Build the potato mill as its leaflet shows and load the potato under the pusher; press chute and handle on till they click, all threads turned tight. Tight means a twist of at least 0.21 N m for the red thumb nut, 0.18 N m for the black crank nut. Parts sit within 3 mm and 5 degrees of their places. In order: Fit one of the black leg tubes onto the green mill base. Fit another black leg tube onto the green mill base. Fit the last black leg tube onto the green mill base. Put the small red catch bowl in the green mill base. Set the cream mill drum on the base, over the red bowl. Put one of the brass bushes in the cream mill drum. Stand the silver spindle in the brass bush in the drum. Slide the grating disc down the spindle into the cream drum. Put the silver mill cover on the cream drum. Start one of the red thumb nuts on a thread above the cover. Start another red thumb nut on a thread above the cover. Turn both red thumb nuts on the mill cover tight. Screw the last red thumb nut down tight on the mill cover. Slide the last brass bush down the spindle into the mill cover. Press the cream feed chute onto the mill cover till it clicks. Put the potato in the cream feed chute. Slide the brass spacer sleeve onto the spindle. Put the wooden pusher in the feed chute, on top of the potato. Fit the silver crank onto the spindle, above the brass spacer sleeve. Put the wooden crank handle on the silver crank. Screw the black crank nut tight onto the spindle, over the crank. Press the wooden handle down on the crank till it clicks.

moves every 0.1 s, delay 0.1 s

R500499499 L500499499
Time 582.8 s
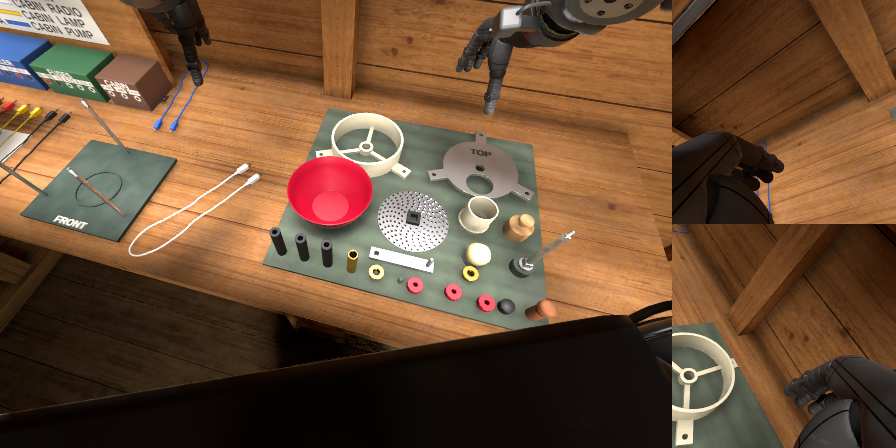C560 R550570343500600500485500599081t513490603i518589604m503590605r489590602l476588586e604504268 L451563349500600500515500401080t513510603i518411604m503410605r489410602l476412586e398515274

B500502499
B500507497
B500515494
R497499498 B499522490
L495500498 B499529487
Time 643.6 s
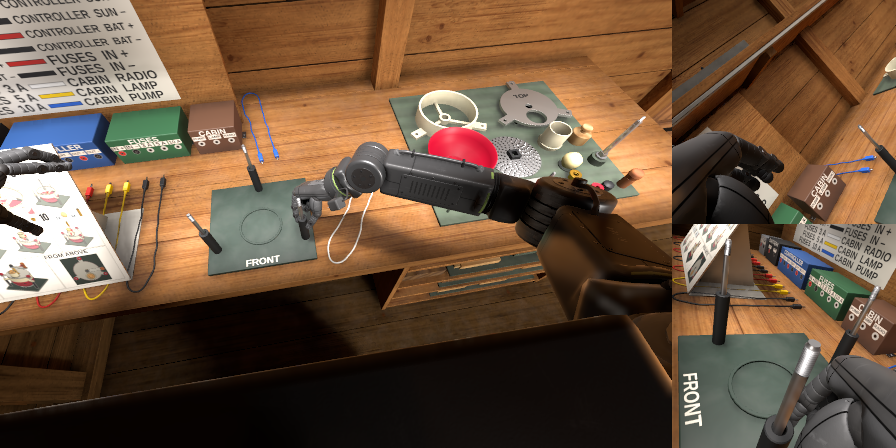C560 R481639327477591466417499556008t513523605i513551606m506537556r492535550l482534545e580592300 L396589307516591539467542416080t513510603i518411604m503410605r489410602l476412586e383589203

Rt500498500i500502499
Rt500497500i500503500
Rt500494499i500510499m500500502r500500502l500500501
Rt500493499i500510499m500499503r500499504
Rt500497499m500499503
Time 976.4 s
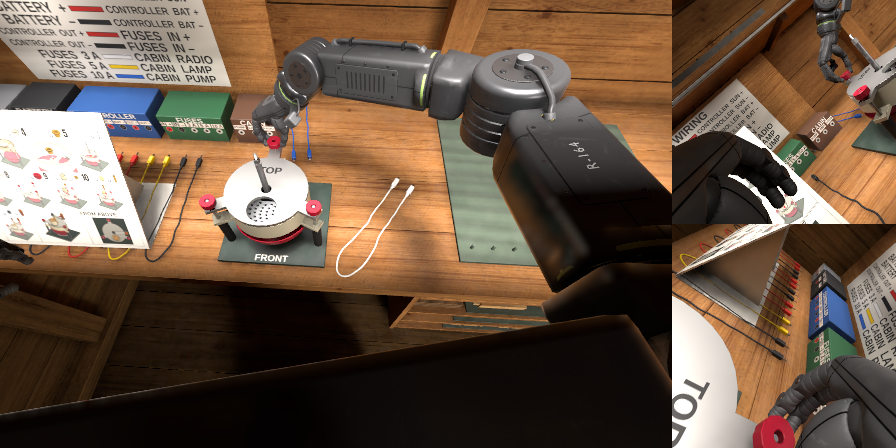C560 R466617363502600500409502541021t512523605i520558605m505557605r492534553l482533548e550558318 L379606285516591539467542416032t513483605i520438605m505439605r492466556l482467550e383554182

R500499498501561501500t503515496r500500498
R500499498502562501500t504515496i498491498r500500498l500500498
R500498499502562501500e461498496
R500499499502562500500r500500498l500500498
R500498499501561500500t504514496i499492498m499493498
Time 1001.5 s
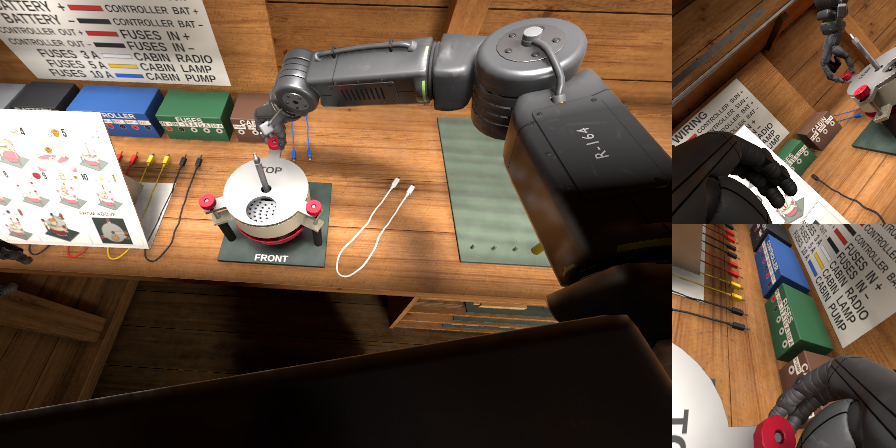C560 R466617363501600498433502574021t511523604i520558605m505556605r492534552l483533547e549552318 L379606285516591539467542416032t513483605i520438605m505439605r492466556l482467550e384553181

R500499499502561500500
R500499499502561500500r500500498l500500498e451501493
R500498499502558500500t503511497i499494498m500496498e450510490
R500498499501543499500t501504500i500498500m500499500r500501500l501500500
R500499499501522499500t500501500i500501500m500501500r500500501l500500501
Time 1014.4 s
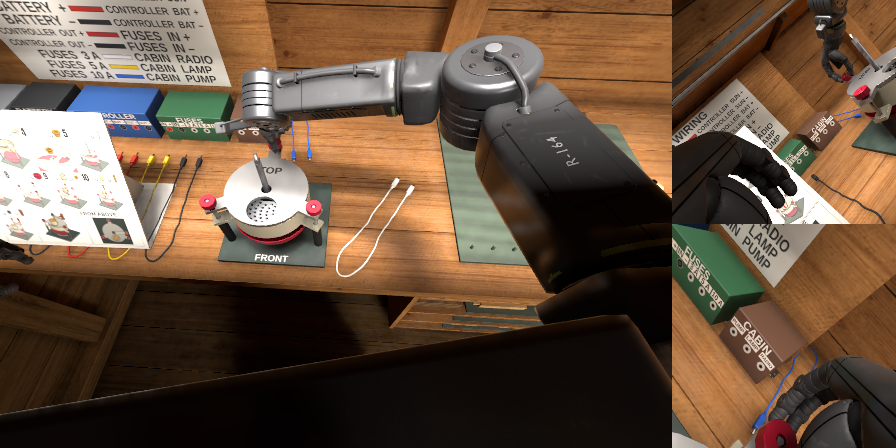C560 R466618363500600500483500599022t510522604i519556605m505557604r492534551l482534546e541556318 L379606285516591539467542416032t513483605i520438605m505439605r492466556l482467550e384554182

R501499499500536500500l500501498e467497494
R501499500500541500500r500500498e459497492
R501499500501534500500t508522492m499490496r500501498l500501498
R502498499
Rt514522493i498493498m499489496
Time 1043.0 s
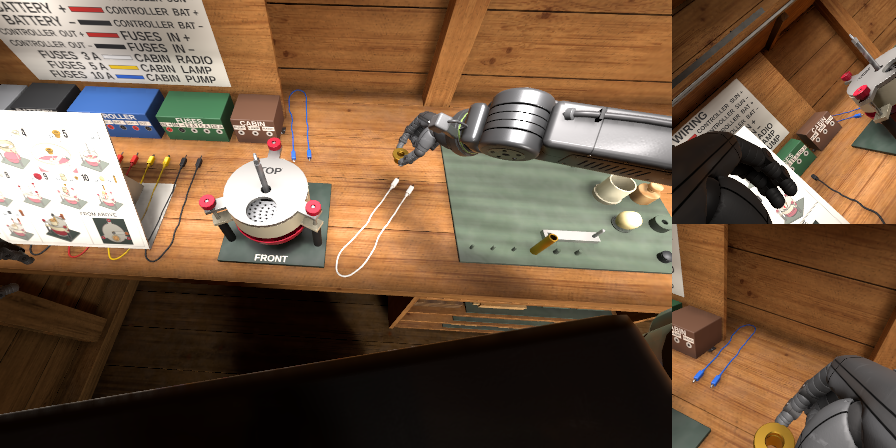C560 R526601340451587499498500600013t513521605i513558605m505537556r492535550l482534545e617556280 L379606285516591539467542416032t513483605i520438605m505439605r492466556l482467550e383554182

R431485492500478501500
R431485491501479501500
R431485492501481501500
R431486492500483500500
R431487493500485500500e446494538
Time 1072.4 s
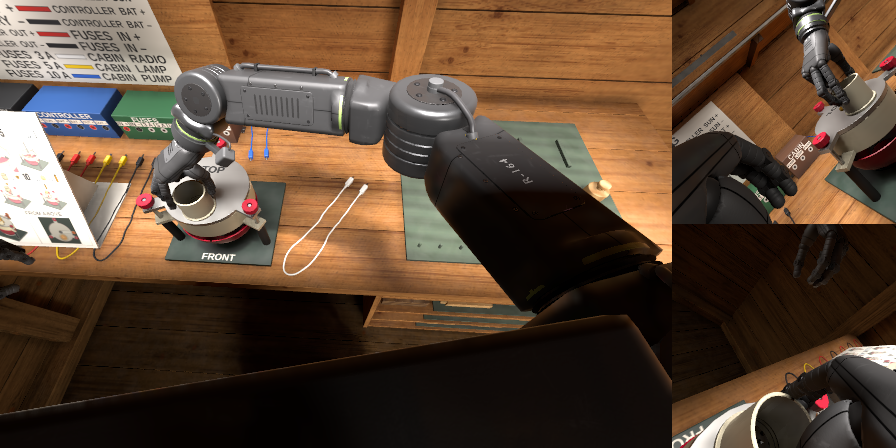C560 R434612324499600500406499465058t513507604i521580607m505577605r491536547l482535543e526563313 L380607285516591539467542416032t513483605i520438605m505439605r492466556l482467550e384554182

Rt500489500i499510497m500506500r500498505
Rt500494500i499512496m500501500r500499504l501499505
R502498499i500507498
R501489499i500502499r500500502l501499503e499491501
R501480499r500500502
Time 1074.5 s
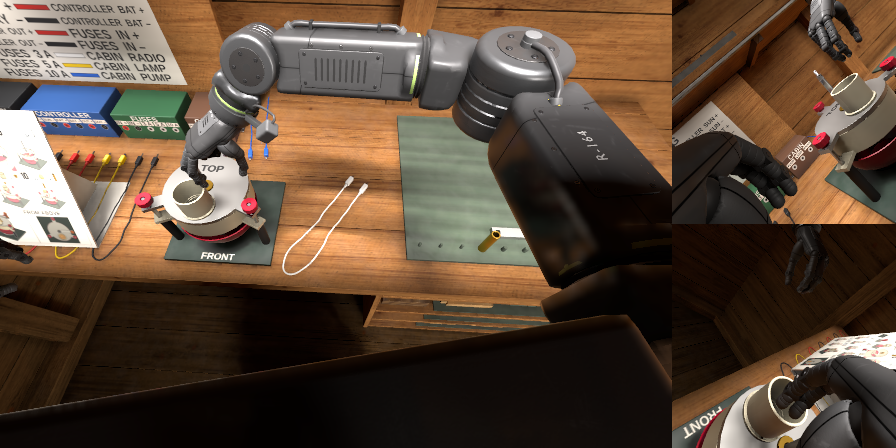C560 R455599326499600501403499475051t513509604i520573605m505574605r492534555l482533550e550554318 L380606285516591539467542416032t513483605i520438605m505439605r492466556l482467550e384554181

R571506502499518499500
R572507502499519499500
R572507502499520499500
R572508503499520500500
R571509503499521500500e562499466
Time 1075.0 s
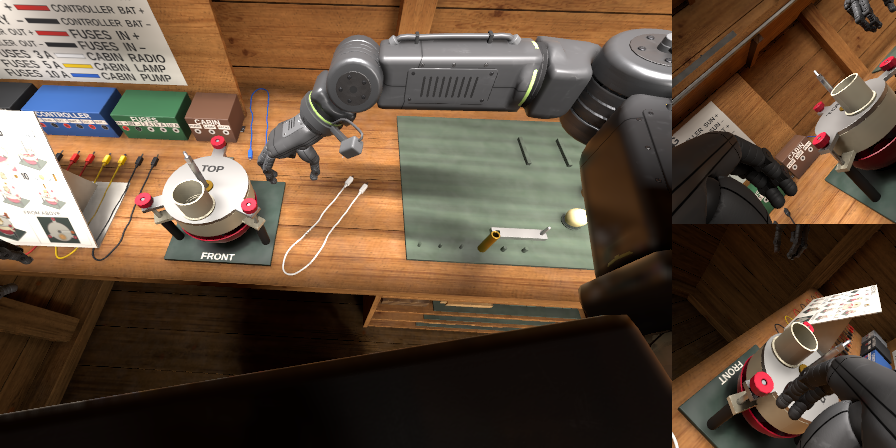C560 R486602327499600501400499503056t513505604i520574605m505574605r492534556l483533550e585553310 L379606285516591539467542416032t513483605i520438605m505439605r492466556l482467550e384554181

R571510503499522500500e559499461
R571510502499523499500
R571510502499524499500
R570511503500524499500
R570511503500524499500
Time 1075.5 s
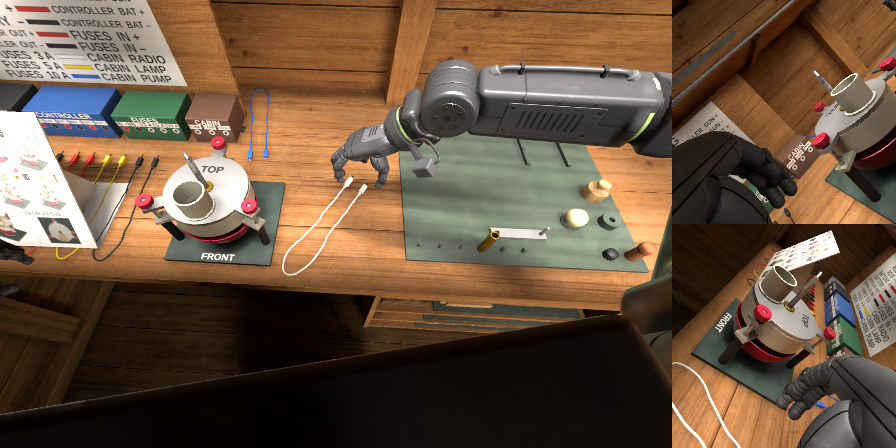C560 R513606329499600500405499532056t513505604i520574605m505574605r492534556l483533550e604553296 L379607285516591539467542416032t513483605i520438605m505439605r492466556l482467550e383554182

R569512503500524499500
R569512503499524499500
R569512503499524499500
R569512503500525500500
R569512503500525500500
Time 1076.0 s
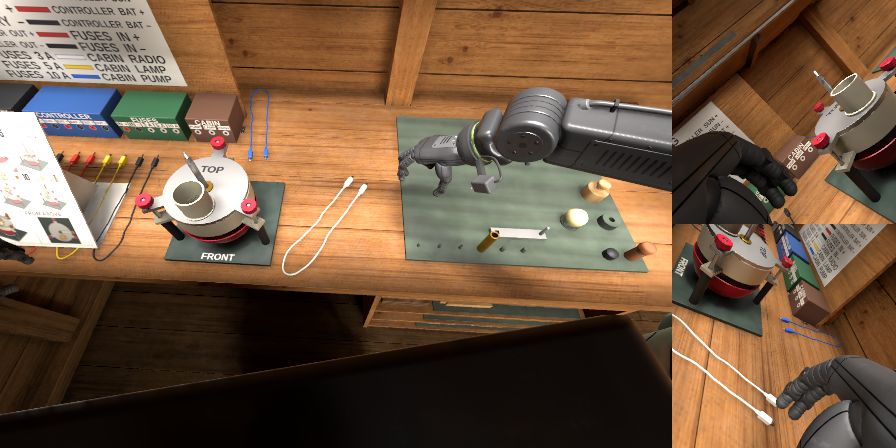C560 R544612331499600500424500565056t513505604i520574605m505574605r492534556l483533550e622554270 L379607285516591539467542416032t513483605i520438605m505439605r492466556l482467550e383554182

R569513502500524499500
R569513503500524499500
R569514503500523499500
R569515503500523499500e505498467
R569515503500522499500e503499472
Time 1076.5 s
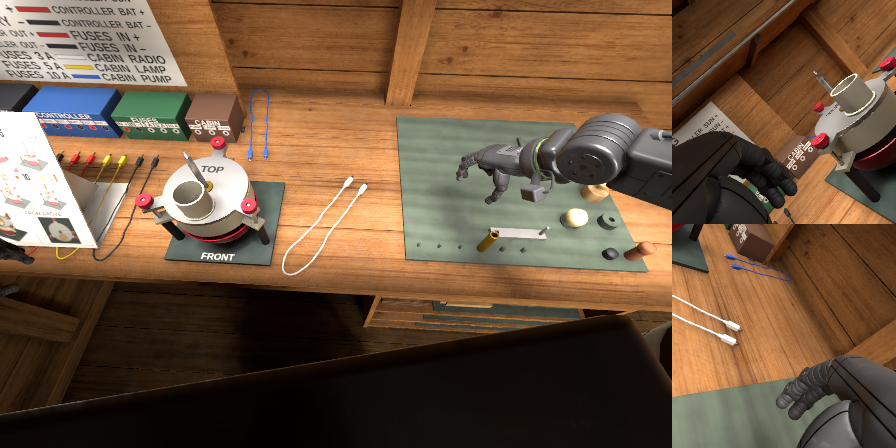C560 R572618332499600500451499587056t513505604i520574605m505574605r492534556l483533550e626553253 L379606285516591539467542416032t513483605i520438605m505439605r492466556l482467550e383554182

R569515503500521499500e503500476 Le501501500
R569516503500521500500e501499481
R569516503500520500500e500499486
R568517503500519499500e500499492
R568518503500517499500e499501497
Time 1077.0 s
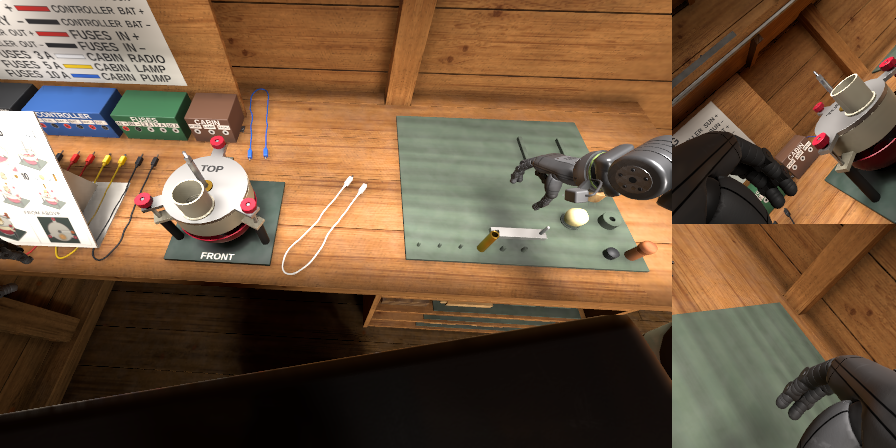C560 R598623334499600500477500597056t513505604i520574605m505574605r492534556l483533550e627552246 L379606285516591539467542416032t513483605i520438605m505439605r492466556l482467550e383554182

R567520503500516499500
R567521504500514499500
R565522504500513499500
R559524503500509499500
R551523503
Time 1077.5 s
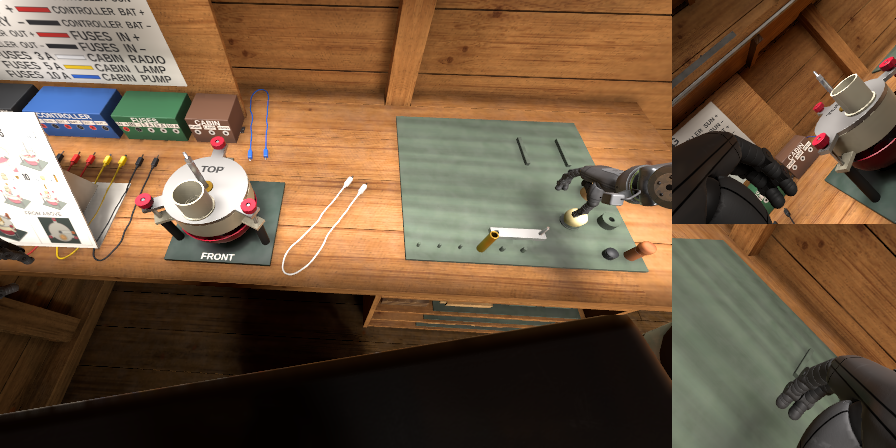C560 R626632335499600500499500600056t513505604i520574605m505574605r492534556l483533550e627553247 L379606285516591539467542416032t513483605i520438605m505439605r492466556l482467550e383554182

R538521503
R525517502501501499500
R513511501
R506506500
hold
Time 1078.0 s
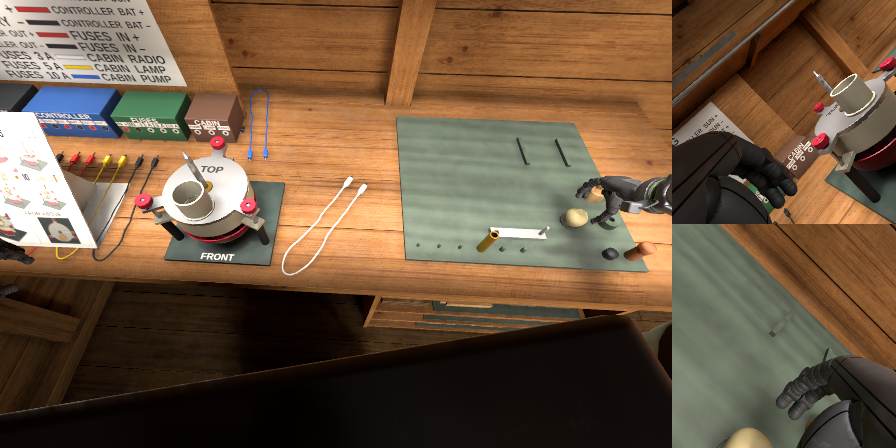C560 R641640336499600500504500600056t513505604i520574605m505574605r492534556l483533550e626555254 L379606285516591539467542416032t513483605i520438605m505439605r492466556l482467550e383554182

hold
hold
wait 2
R499499500
R497500500
hold
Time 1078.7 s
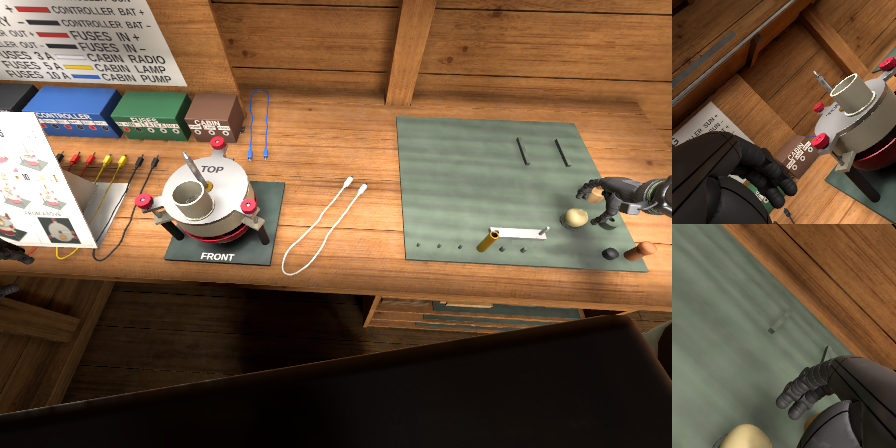C560 R642641336500600500504500600056t513505604i520574605m505574605r492534556l483533550e626555255 L379606285516591539467542416032t513483605i520438605m505439605r492466556l482467550e383554182

hold
hold
hold
R500504498
R500509498
R500515498
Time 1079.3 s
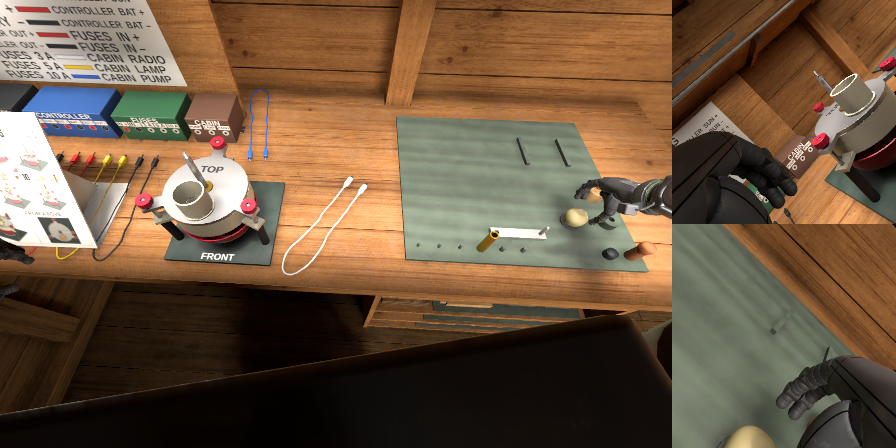C560 R641642336500600500504500600056t513505604i520574605m505574605r492534556l483533550e626555255 L379606285516591539467542416032t513483605i520438605m505439605r492466556l482467550e383554182

R501517499500500499500
R500517499
R500514499
R500509499
hold
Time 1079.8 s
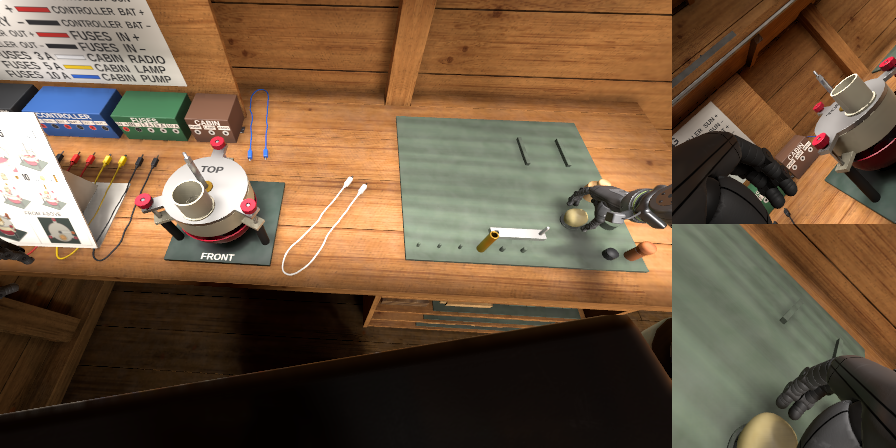C560 R641649336500600500504500600056t513505604i520574605m505574605r492534556l483533550e625557259 L379606285516591539467542416032t513483605i520438605m505439605r492466556l482467550e383554182

hold
Rt500504500i500497500m500497500
Rt500507500i500494500m500495500
hold
Rt500506500i500495500m500495500
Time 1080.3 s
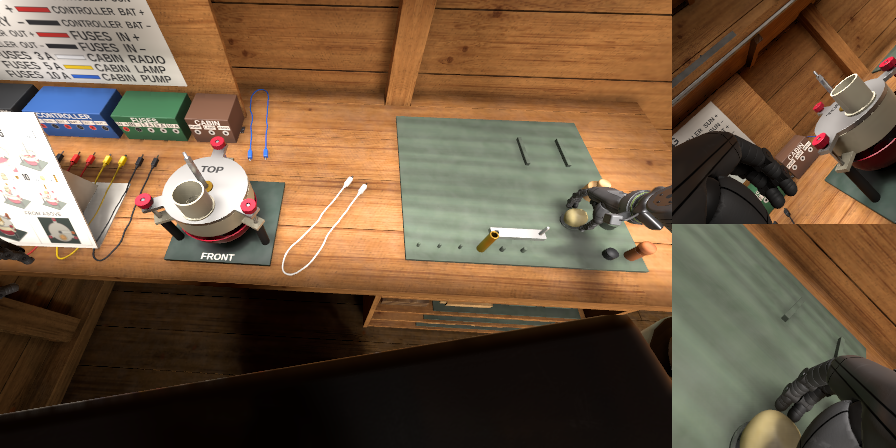C560 R641649336500600500504500600048t513510604i520570605m505570605r492534556l483533550e625557260 L379606285516591539467542416032t513483605i520438605m505439605r492466556l482467550e383554182

Rt500504500i500495500m500495500
Rt500504500i500495500m500495500
Ri500495500m500495500
Rt499500500i501500500m501500500
Rt500505500i500499500m500499500r500500499l500500499
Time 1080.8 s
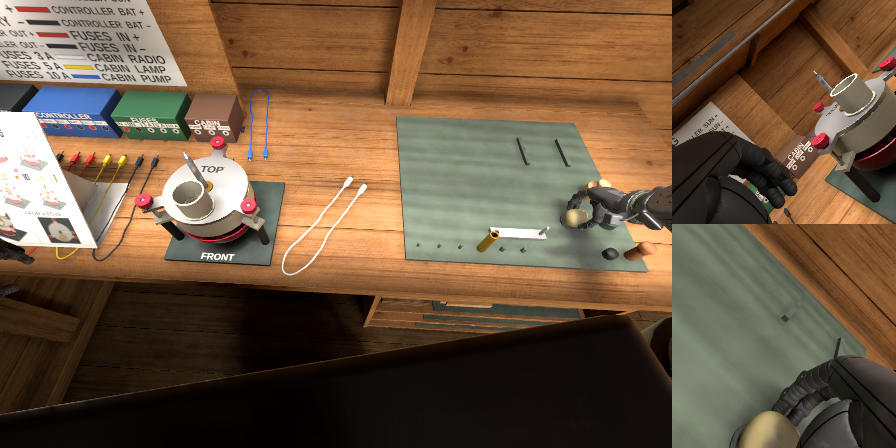C560 R641649336500600500504500600039t513513604i520564605m505564605r492534556l483533550e625557260 L379606285516591539467542416032t513483605i520438605m505439605r492466556l482467550e383554182

Rt500507500i500499500r500500497l500500498
R500498499i499497499m500497499
R500491500i499496500m500496499l500500498
R500483500r500500498l500500498
R500479500t501506499i500496500r500500498
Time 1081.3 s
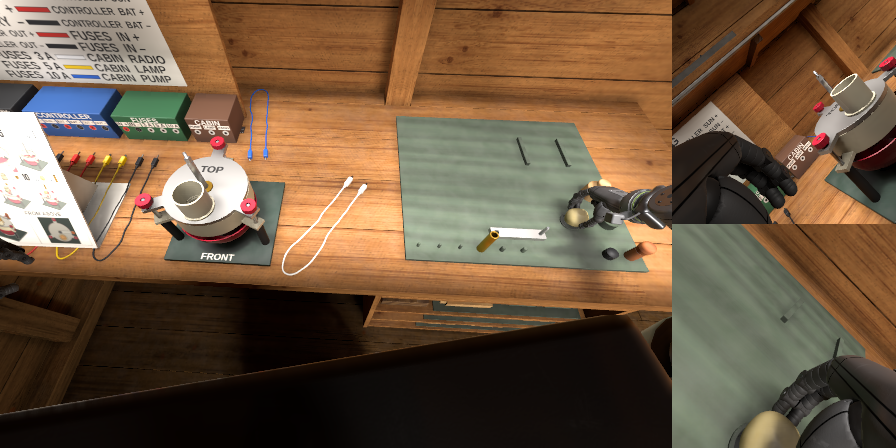C560 R641648336500600500504500600038t513514605i520565605m505565605r492534553l482533548e625557259 L379606285516591539467542416032t513483605i520438605m505439605r492466556l482467550e383554182

R500479499t501507499r500500498l500501498
R500485499
hold
Rr500501499
hold
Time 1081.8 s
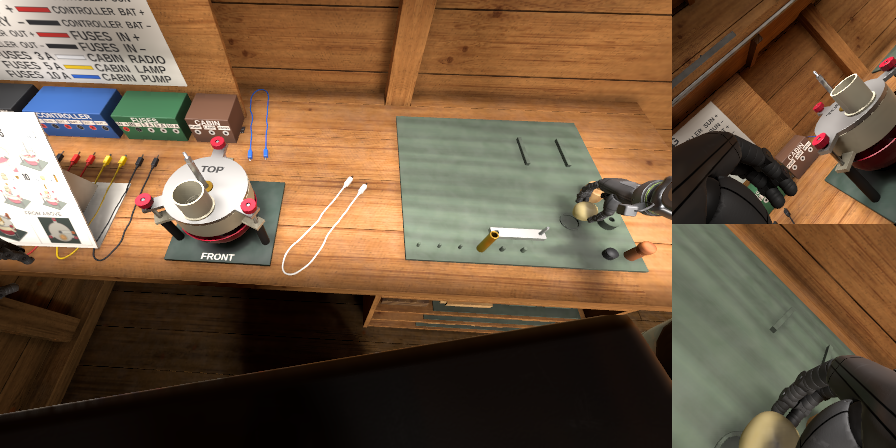C560 R642642336500600500504500600038t513514605i520564605m505564605r492534550l482534545e626555255 L379606285516591539467542416032t513483605i520438605m505439605r492466556l482467550e383554182

hold
R493492499
R484484498
R469476497500498500500
R455471497500495500500
R443471496500492500500
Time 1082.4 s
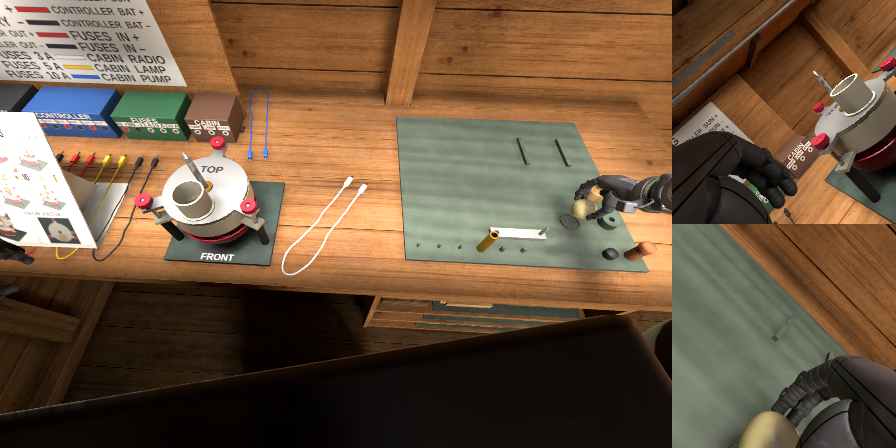C560 R637638335500600500503500600038t513514605i520564605m505564605r492535550l482534545e626554251 L379606285516591539467542416032t513483605i520438605m505439605r492466556l482467550e383554182

R437472496500490500500e501496484
R434475496500488501500e501499489
R432477496500487501500e500500495
R431479495500486501500e500500501
R431480495500485501500e499501505
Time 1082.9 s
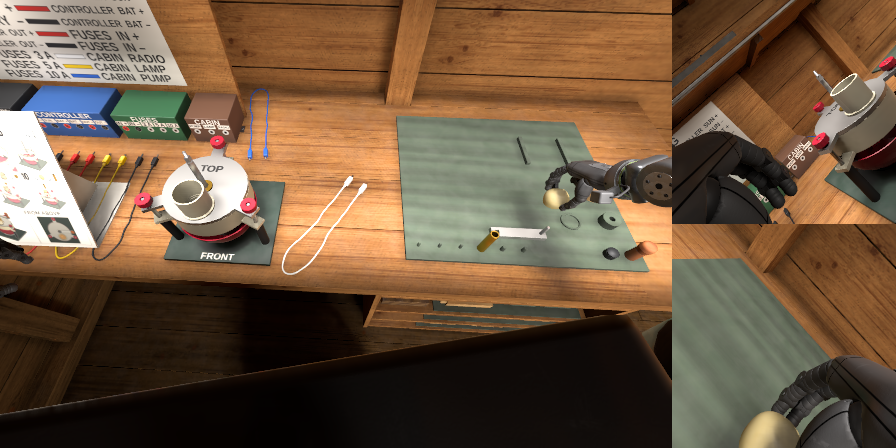C560 R612626334501600500489500599038t513514605i520564605m505564605r492535550l482534545e627552245 L379606285516591539467542416032t513483605i520438605m505439605r492466556l482467550e383554182

R431481495500484501500e498502510
R431482496499483501500e499502516
R430482496499482501500e498503522
R430483495499481501500
R430483495500481501500
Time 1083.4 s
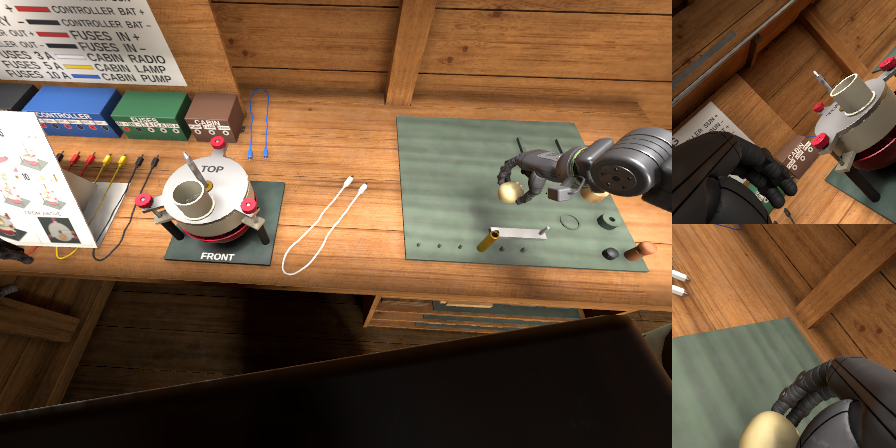C560 R583619333501600500467500595038t513514605i520564605m505564605r492535550l482534545e627553249 L379606285516591539467542416032t513483605i520438605m505439605r492466556l482467550e383554182

R431484495500481501500
R431484495500481501500
R431485495500480500500
R431485495500480500500e483500550
R431486495500480501500e478499552
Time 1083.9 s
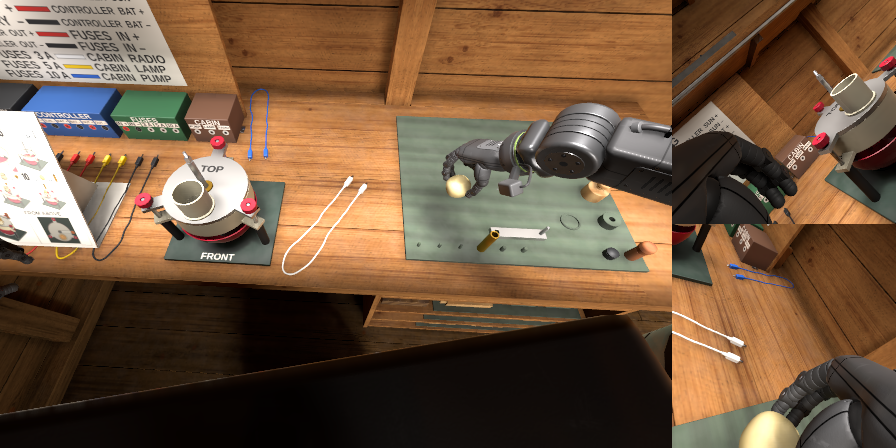C560 R551612331501600500440500580038t513514605i520564605m505564605r492535550l482534545e622554269 L379606285516591539467542416032t513483605i520438605m505439605r492466556l482467550e383554182

R432486495500480501500e474496553
R432486495500480501500
R432486494500480501500
R431486495500481501500
R431487495500481501500
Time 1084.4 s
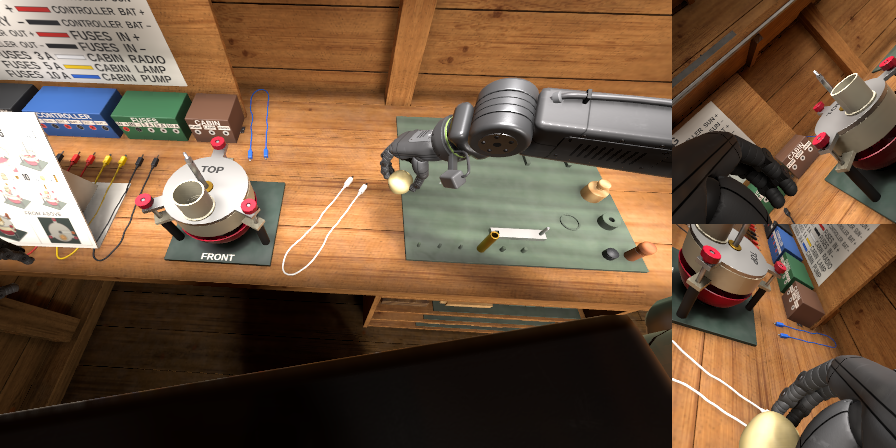C560 R526607330500600500422501562038t513514605i520564605m505564605r492535550l482534545e612553287 L379607285516591539467542416032t513483605i520438605m505439605r492466556l482467550e383554182

R431487495500481500500
R431487494500482501500e447495544
R431488494500482501500e442493539
R431489494501483501500e439495535
R431489495501484501500e436495530
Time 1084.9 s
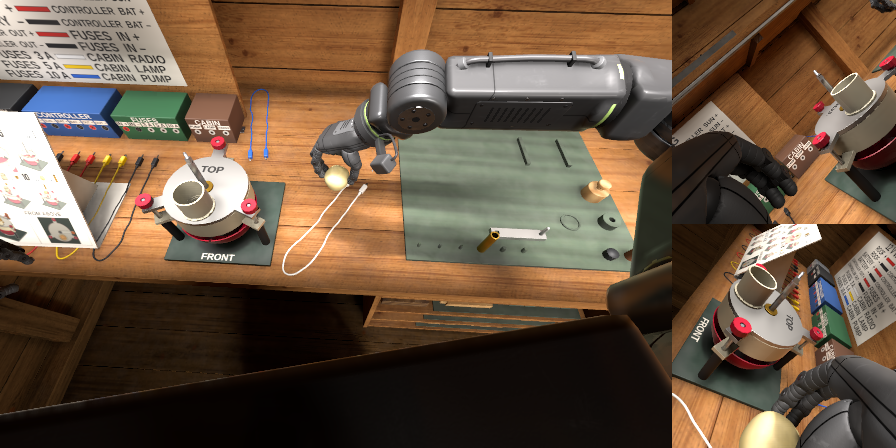C560 R494601328501600499407501537038t513514605i520564605m505564605r492535550l482534545e586551310 L379607285516591539467542416032t513483605i520438605m505439605r492466556l482467550e383554182

R431490495501485501500e435497525
R431490495500486501500e433498520
R431491495500486501500e432501515
R431492495500487501500e431502510
R432494495501489502500e431502504
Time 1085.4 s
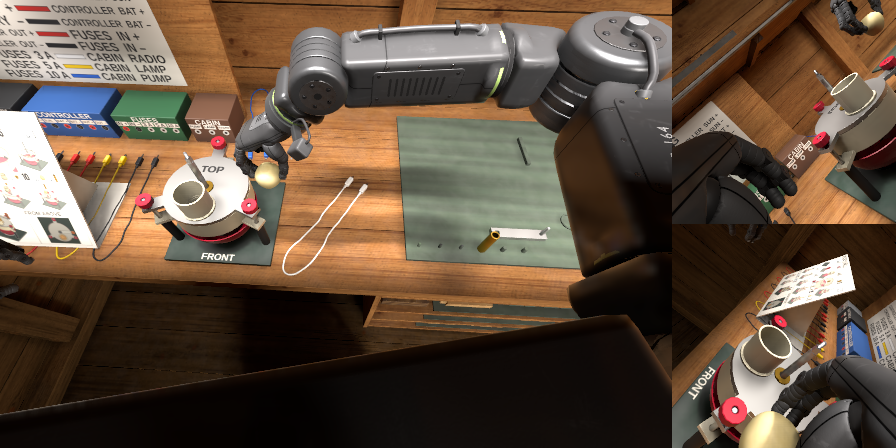C560 R467598326501600499402501517038t513514605i520564605m505564605r492535550l482534545e564550317 L379607285516591539467542416032t513483605i520438605m505439605r492466556l482467550e384554182

R433497496501491502500e432504500
R438500496501494501500e437506495
R445503496501496501500e443506492
R459506497
R473508498
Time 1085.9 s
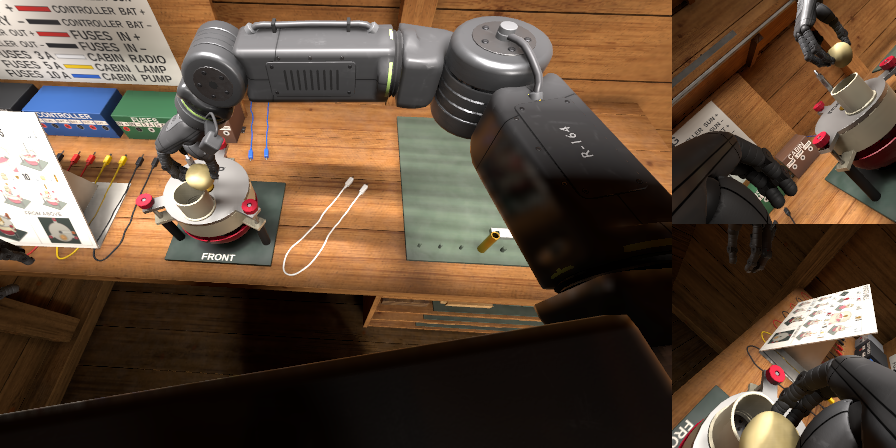C560 R440597325501600499400501504038t513514605i520564605m505564605r492535550l482534545e537552317 L380607285516591539467542416032t513483605i520438605m505439605r492466556l482467550e384554181

R487507500
hold
hold
hold
hold
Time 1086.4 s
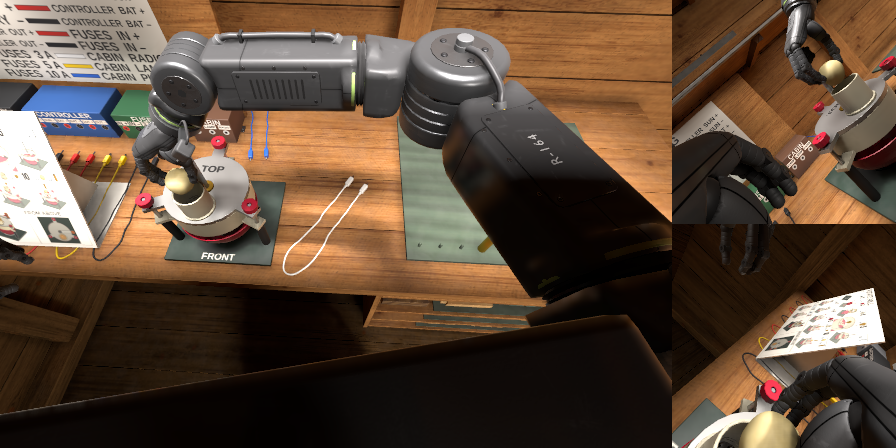C560 R432599324500600500400500504038t513514605i520564605m505564605r492535550l482534545e530553315 L380606285516591539467542416032t513483605i520438605m505439605r492466556l482467550e384554181

hold
hold
R503499499
hold
R503498499
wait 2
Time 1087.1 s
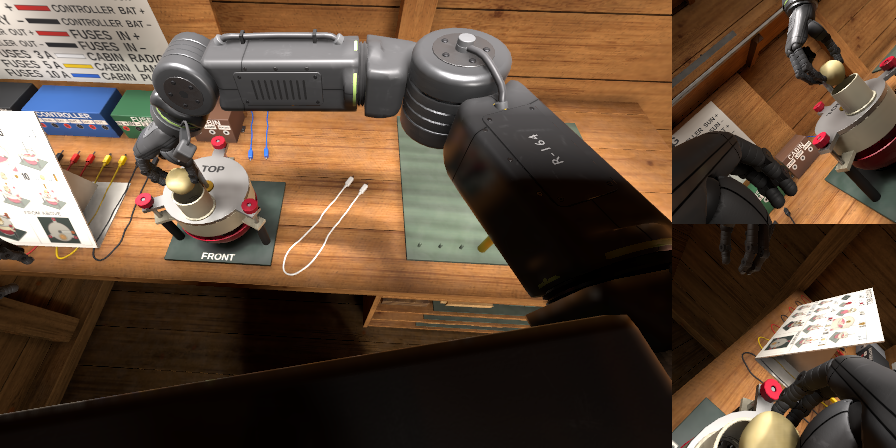C560 R433599324500600500400500504038t513514605i520564605m505564605r492535550l482534545e530553316 L380606285516591539467542416032t513483605i520438605m505439605r492466556l482467550e384554181

hold
R502504498
R503508497
R503512497
R502513498
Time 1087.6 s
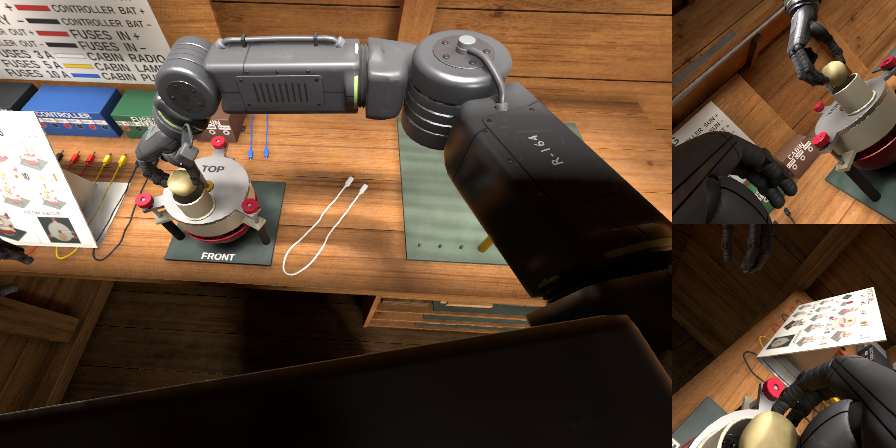C560 R433602324500600500400500504038t513514605i520564605m505564605r492535550l482534545e531554316 L380606285516591539467542416032t513483605i520438605m505439605r492466556l482467550e384554181

R501513499
R501512499
R501508499
hold
hold
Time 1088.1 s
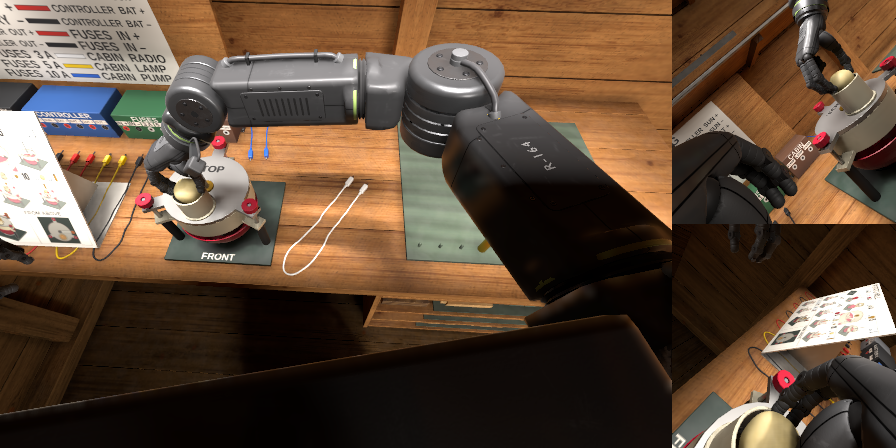C560 R433606324500600500400500504038t513514605i520564605m505564605r492535550l482534545e530557316 L380606285516591539467542416032t513483605i520438605m505439605r492466556l482467550e384554181

hold
Rt500503500i500498500m500499500
Rt500499500i500499500m500499500
Ri500501500m500501500
Rt500499500i500502500m500502500
Rt500498500i500503500m500503500
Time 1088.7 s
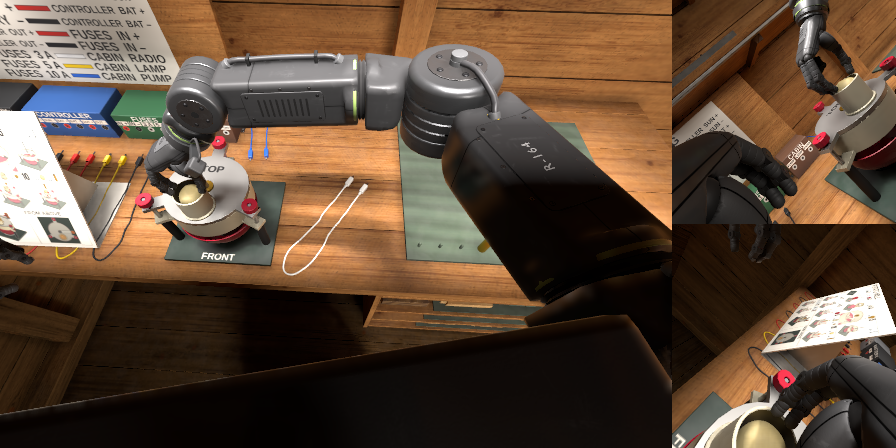C560 R433606324500600500400500504039t513513605i520564605m505565605r492535550l482534545e530557316 L380606285516591539467542416032t513483605i520438605m505439605r492466556l482467550e384554182

Rt500497500i500504500m500504500
Rt500494500i500508500m500508500r500500502l500500501
Ri500506500m500508500r500500503l500499503
Rt500497500i500503500m500507500
Rm500502500l500499503
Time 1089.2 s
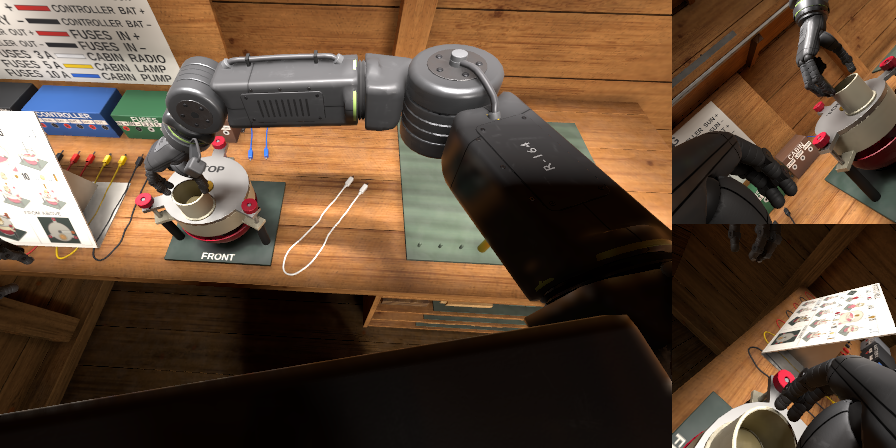C560 R433606324500600500400500504053t513507605i520572605m505573605r492534552l482533547e530557316 L380606285516591539467542416032t513483605i520438605m505439605r492466556l482467550e384554182

R502495499m500498500r500500502
R502488499
R502478499
R501470499r500499501e499482501
R501468499
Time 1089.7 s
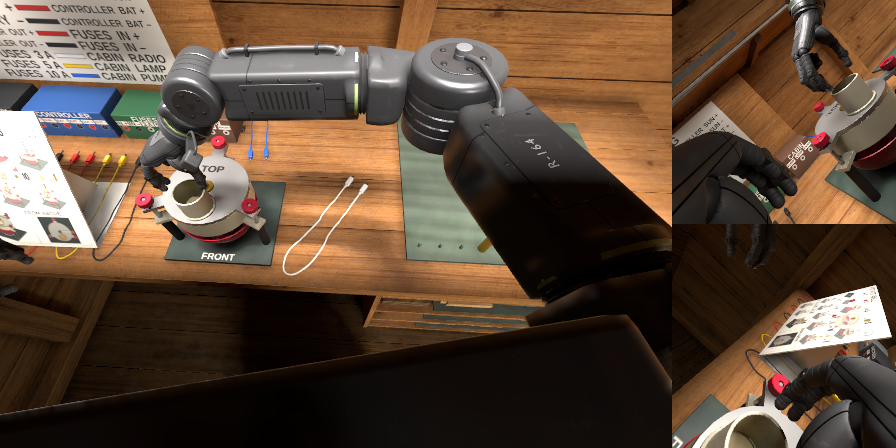C560 R433601324500600500400500504053t513507605i520572605m505572605r492534555l482532549e531554316 L380606285516591539467542416032t513483605i520438605m505439605r492466556l482467550e384554181

R501472499
R501480499
hold
hold
hold
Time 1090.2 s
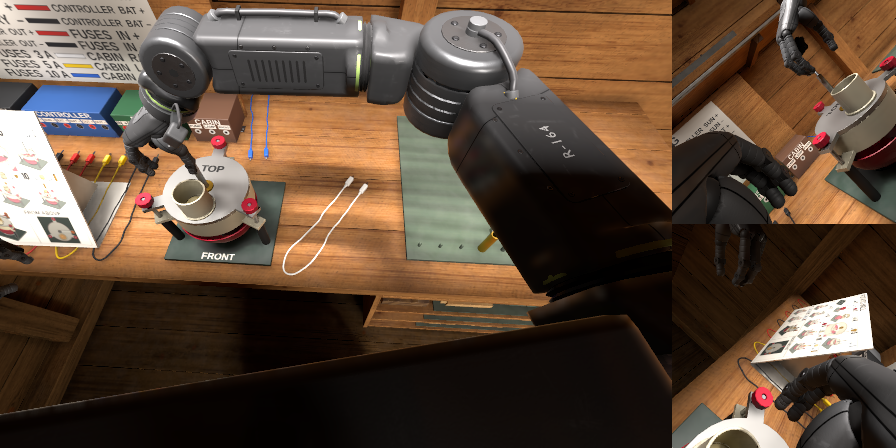C560 R433593324500600500400500504053t513507605i520572605m505572605r492534555l482532549e531549316 L380606285516591539467542416032t513483605i520438605m505439605r492466556l482467550e384554181

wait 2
Rt500498500i499502500m500496499
Rt500493500i497508500m499482492
Rt500487499i495514499m499470476
Rt500485498i495514498m500471464
Ri496509498m501483470
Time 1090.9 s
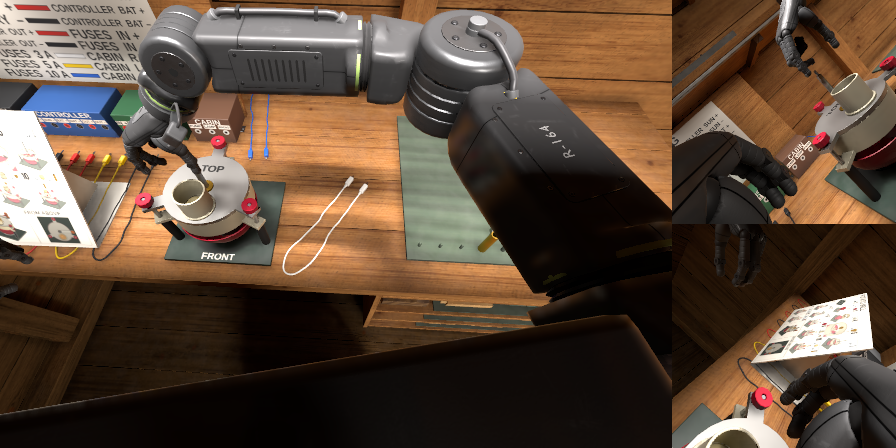C560 R433593324500600500400500504056t513495604i516585605m504542582r492534555l482532549e531549316 L380606285516591539467542416032t513483605i520438605m505439605r492466556l482467550e384554181

Ri497504499m501494484
Rm501498494
Rm500500495
hold
hold
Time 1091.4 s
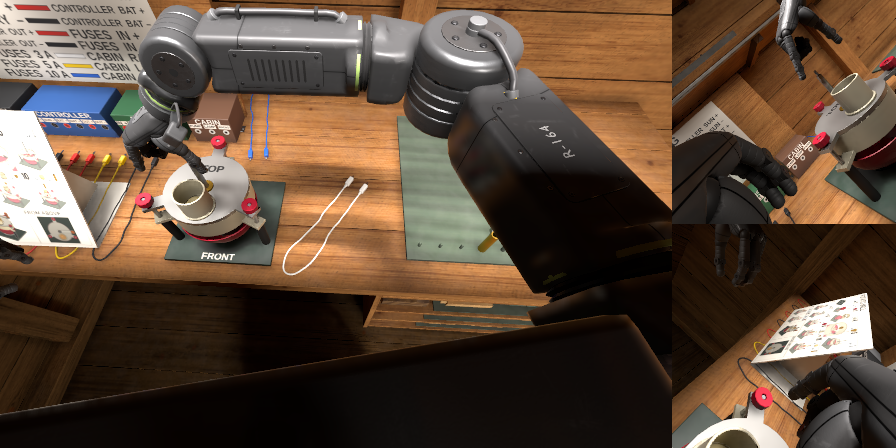C560 R433593324500600500400500504060t513490603i513589604m505537563r492534555l482532549e531549316 L380606285516591539467542416032t513483605i520438605m505439605r492466556l482467550e384554181

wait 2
R503498502503496499500
R504498505506490499500
R505501507511481497500
R505505509515474496500
R505507509519469495500
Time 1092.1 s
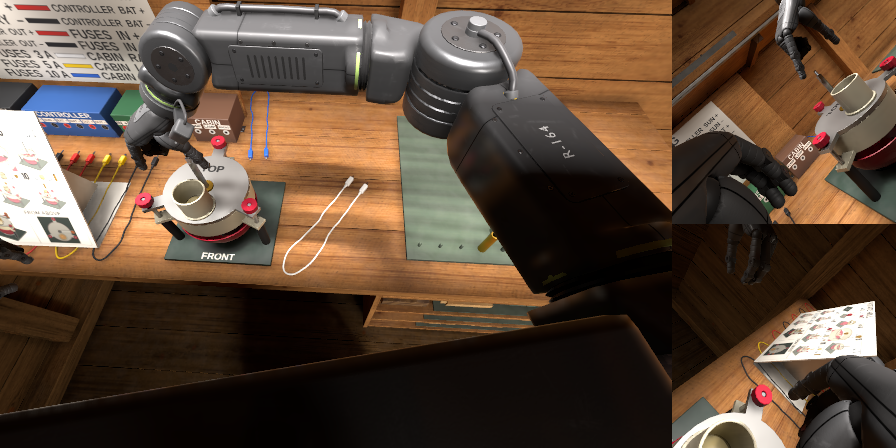C560 R434593326501600506400502494060t513490603i513589604m505537562r492534555l482532549e530550316 L380606285516591539467542416032t513483605i520438605m505439605r492466556l482467550e384554181

R506508508521466495500
R506509507521465494500e494500497
R506510507521465494500
R506511507521467494500
R506512506519469495500
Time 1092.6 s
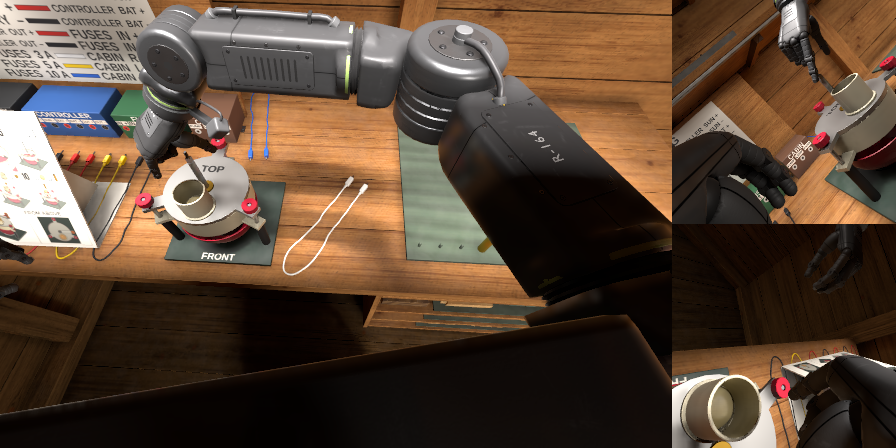C560 R436597331498593537417519448060t513490603i513589604m505537562r492534555l482532549e527551315 L380606285516591539467542416032t513483605i520438605m505439605r492466556l482467550e384554181

R505515505515475496500
R505518504510483497500
R503522503506491498500
R502524501503496499500
R501523499
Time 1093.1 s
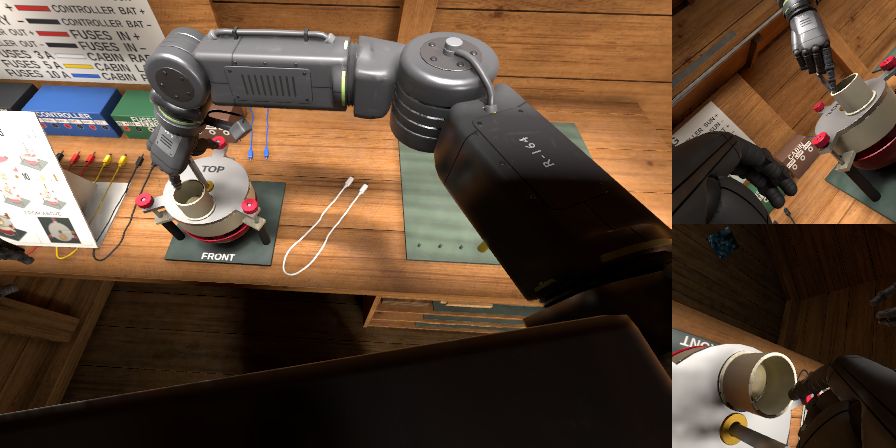C560 R437603334490586551435533431060t513490603i513589604m505537562r492534555l482532549e527554315 L380606285516591539467542416032t513483605i520438605m505439605r492466556l482467550e384554182

R502520499
R502516499e498506499
R502511499
R503506499
R504503498
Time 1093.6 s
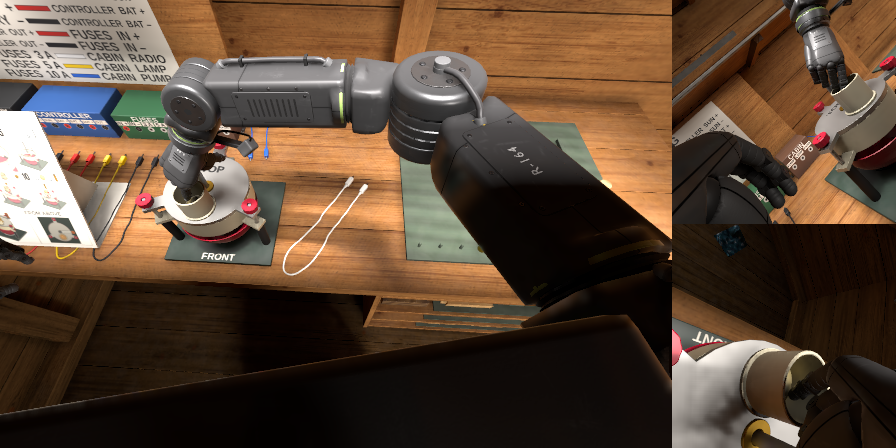C560 R437612334490585552436534431060t513490603i513589604m505537562r492534555l482532549e526558314 L380606285516591539467542416032t513483605i520438605m505439605r492466556l482467550e384554181

R505501498
R505500498
Ri501500500
R503498498
R502492499
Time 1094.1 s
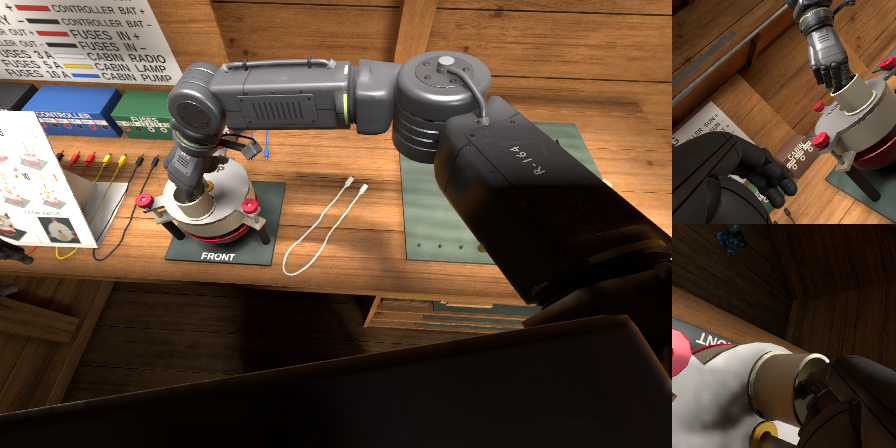C560 R438613333490585552436534431061t513490603i512589604m505537562r492534555l482533549e528558315 L380606285516591539467542416032t513483605i520438605m505439605r492466556l482467550e384554182

R501484499
R501476499
R501471499
R502473499
R501478499
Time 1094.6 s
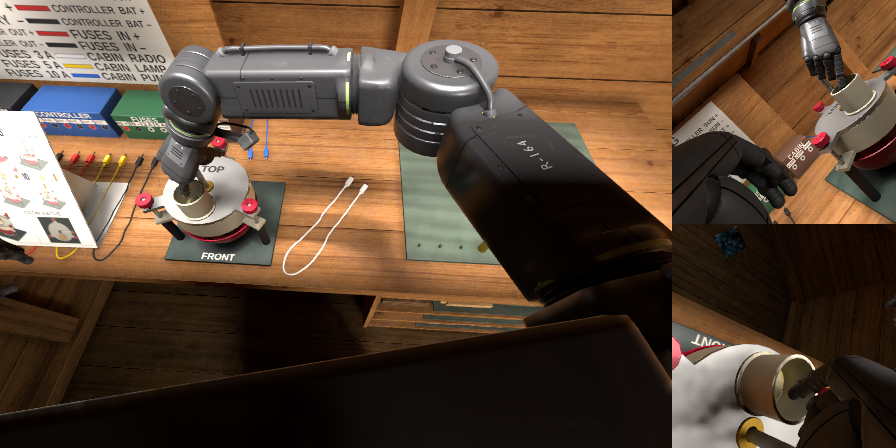C560 R438605333490585552436534431061t513490603i513589604m505537562r492534555l482533549e528554315 L380606285516591539467542416032t513483605i520438605m505439605r492466556l482467550e384554181

R501487499
R501493499
hold
hold
hold
